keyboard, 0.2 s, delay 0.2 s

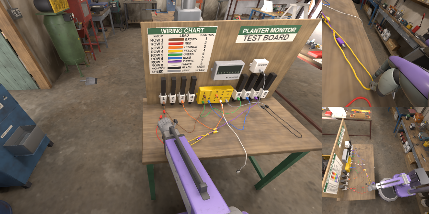R 120 818 493, 2 99 13, 76 7 -65, 0, tips 15 37 122, 16 59 122, 6 37 86, -8 32 78, -18 32 70. Base. Camera 1692, 0 67 74, 100 0 0

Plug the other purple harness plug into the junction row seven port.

> a4 s2 e1
